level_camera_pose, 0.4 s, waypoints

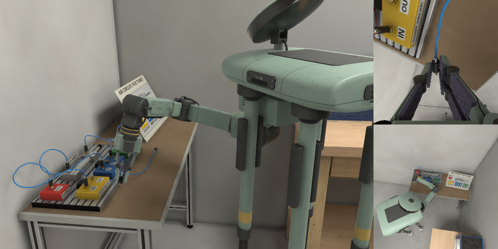R -237 549 1047, -24 96 -15, 94 27 21, 13. Base. Camera 1462, -1 33 94, 100 2 0
R441637512476596485594527521013 B500500500

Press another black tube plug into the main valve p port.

R436626524454589496574540554000
